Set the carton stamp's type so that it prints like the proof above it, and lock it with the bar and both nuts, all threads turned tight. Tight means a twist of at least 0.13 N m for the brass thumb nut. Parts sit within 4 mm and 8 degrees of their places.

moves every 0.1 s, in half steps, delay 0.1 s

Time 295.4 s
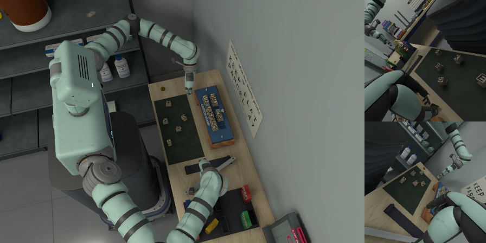C563 R509786341500600500484500599060t513489603i513588604m505536563e474728260 L498802446499600500480500598007t513475604i513449605m506462553e432743500

L552498472500418498500e516482496
L552498472500418498500
L551498469500416498500
L551498469500418498500
L552498472500418498500
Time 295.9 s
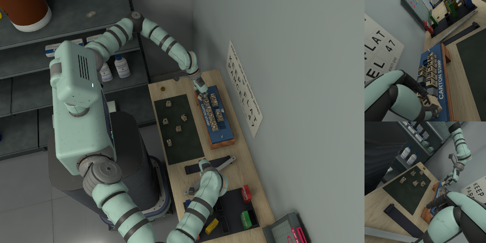C563 R509786341500600500484500599060t513489603i513588604m505536563e474728260 L513802438499600500417499556007t513475604i513449605m506462553e440738496

L552498472500416498500
L552496472501418496500
L548496475501426496500
L538496479503436497500
L527498484502454499500
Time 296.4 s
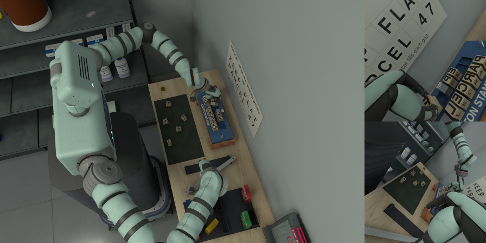C563 R510786341500600500484500599060t513489603i513588604m505536563e474728260 L525802431499600499400499494007t513475604i513449605m506462553e451743486

L516498492502472499500
hold
hold
L498498501
hold
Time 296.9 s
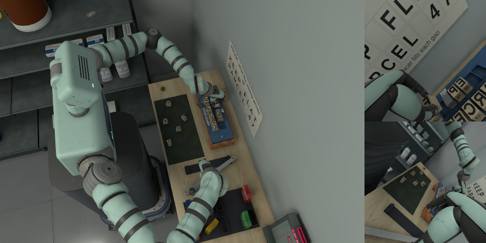C563 R509786340500600500484500599060t513489603i513588604m505536563e474728260 L529802430500600500403500476007t513475604i513449605m506462553e456745479

hold
L498502500500498500500
L498510500500496500500
L498518501
L496524501500498500500
L496524501
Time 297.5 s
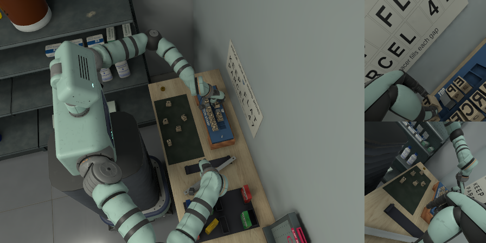C563 R509786340500600500484500599060t513489603i513588604m505536563e474728260 L529805429500600500403500474007t513475604i513449605m506462553e456747478

L498518501
L498512500
L498508500
L498504501
L498502501t501492498i501508498
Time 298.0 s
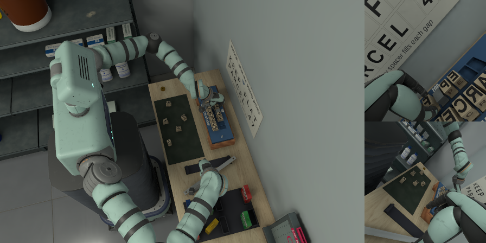C563 R509786340500600500484500599060t513489603i513588604m505536563e474728260 L529810429500600500403500474007t513475604i513449605m506462553e456750477

Lt500497499i500503499
Lt500501500i500499500
L500496502t500501500i500499500
Lt500502500i500498500
Lt500502500i500498500
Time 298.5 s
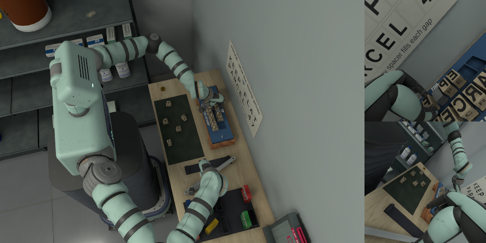C563 R509786340500600500484500599060t513489603i513588604m505536563e474728260 L529810429500600500403500474010t512477604i513447606m506462553e456750477

Lt500504500i500497500
Li500497500
Lt500501500i500497500m500501504
Lm500501506
L497498503m500501506
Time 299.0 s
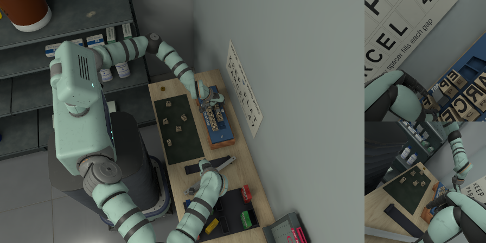C563 R509786340500600500484500599060t513489603i513588604m505536563e474728260 L529810429500600500403500474015t512480604i513443606m506463555e456750477

Lm500500505
L498496501m500500504
Lm500500502
Lm500500501
L498494501
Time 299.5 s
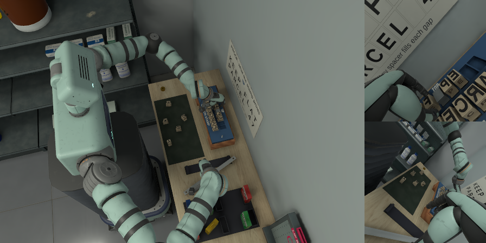C563 R509786340500600500484500599060t513489603i513588604m505536563e474728260 L529810430500600500403500474014t512480604i513442606m506464562e456750477

L498486501
L496476501
L494466500m500500501
L482466498t500501500i500498500
L464476495
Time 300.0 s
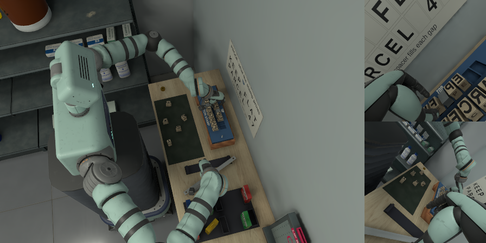C563 R510786340500600500484500599060t513489603i513588604m505536563e474728260 L527804430500600500403500474014t512480604i513442606m506464562e456747479

L442486492
L419494488
L403498486e474500529
L395498484e475500527
L392504485e476508523
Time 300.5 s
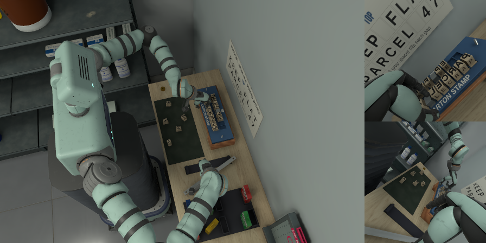C563 R509786340500600500484500599060t513489603i513588604m505536563e474728260 L506803426501600500403501474016t512480604i513440606m506464563e449746486

L390514485500502502500e475518516
L391526483e477530511
L391540483e475546502
L397548484e474554498
L411544486e472552495
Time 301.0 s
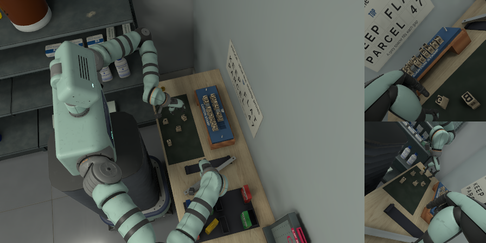C563 R509786340500600500484500599060t513489603i513588604m505536563e474728260 L477811422500600500403500475016t512480604i513440606m506464563e442756489

L431532489500500500500e477544494
L454518493
L474508496
hold
hold
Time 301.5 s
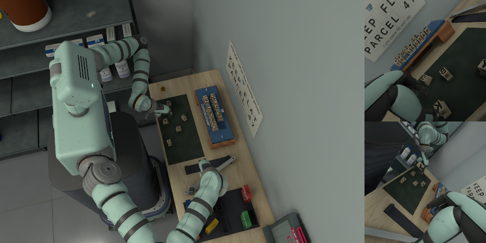C563 R509786341500600500484500599060t513489603i513588604m505536563e474728260 L466817420500600500403500475016t512480604i513440606m506464563e438764488

hold
hold
L498502501
L498508501
L498516501
L498522501500498500500
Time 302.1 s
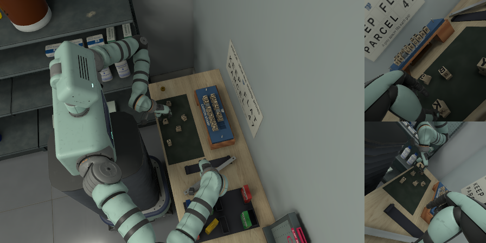C563 R509786340500600500484500599060t513489603i513588604m505536563e474728260 L466818420500600500403500475016t512480604i513440606m506464563e437765488

L498524501
L496524501t501497500i500504500
L498518500t501495500i500506500
L500510500t500495500i500506500
Lt500495500i500507500
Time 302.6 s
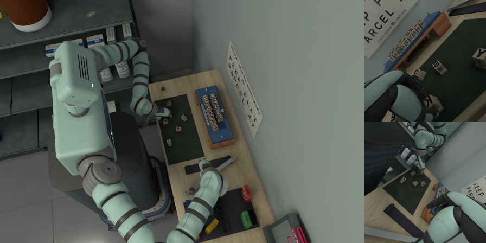C563 R509786341500600500484500599060t513489603i513588604m505536563e474728260 L466825420500600500403500474011t513477604i513444606m506464563e436767487

L498498501t500496500i501507500
Lt500500499i500503499
Lt501496499i501506498m500500499
Lt501491497i501509496m500500497
Lt501488497i501510497
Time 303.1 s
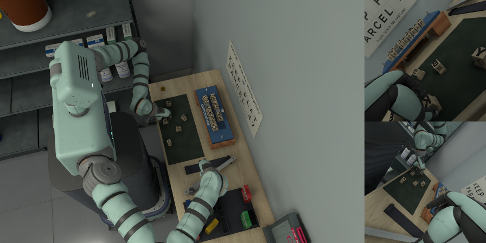C563 R509786341500600500484500599060t513489603i513588604m505536563e474728260 L466825420500600500403500474008t513476604i513448606m506464562e436767487

Lm500500497
L498490501t501488497m500500497e508490500
L498478500t501489497i502510496
L500462500i502511496m500500497
L502448499
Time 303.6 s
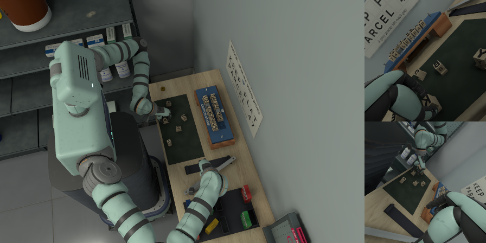C563 R509786341500600500484500599060t513489603i513588604m505536563e474728260 L466822420500600500403500474006t513475604i513448605m506464558e437765487

L517434496
L537426493m500500497e538458495
L559434486e549452487
L577448480e549458479
L590464479
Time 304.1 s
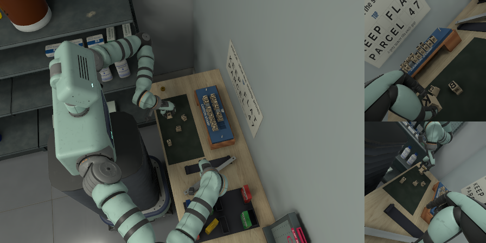C563 R509786341500600500484500599060t513489603i513588604m505536563e474728260 L474807418500600500403500474006t513475604i513448605m506463554e444758486

L596478479500502500500m500499499
L596490479
L596496479
L598498477
L600496478
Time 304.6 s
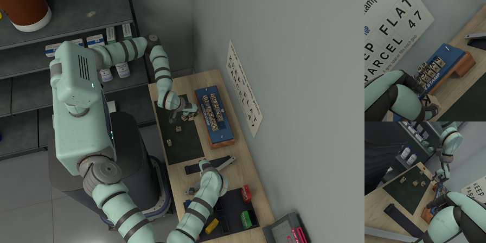C563 R509786340500600500484500599060t513489603i513588604m505536563e474728260 L503802411499600500403499475007t513475604i513448605m506463553e457752474

L598498479499502498500
L596498481
L585498482e528490447
L570498484
L548498491
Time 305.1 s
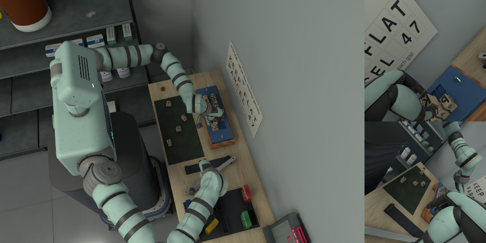C563 R510786340500600500484500599060t513489603i513588604m505536563e474728260 L529801405499600500403499475007t513475604i513448605m506462553e465750460

L526500496
L510498500
L501498502
hold
L498498501500500498500
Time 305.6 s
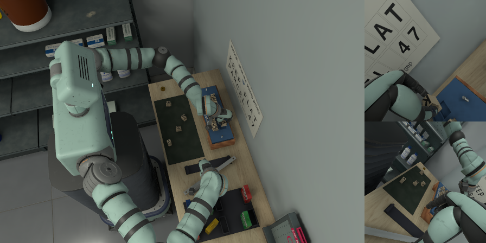C563 R509786340500600500484500599060t513489603i513588604m505536563e474728260 L535802404500600500403500476007t513475604i513448605m506462553e466750458

hold
hold
L496502501
L496510501
L496520499
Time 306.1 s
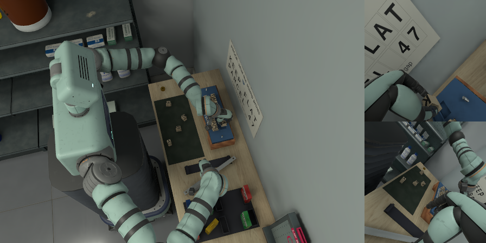C563 R510786340500600500484500599060t513489603i513588604m505536563e474728260 L535802404500600500403500476007t513475604i513448605m506462553e466751457

L496526499
L498524501
L498518501
L498510501
L498506501
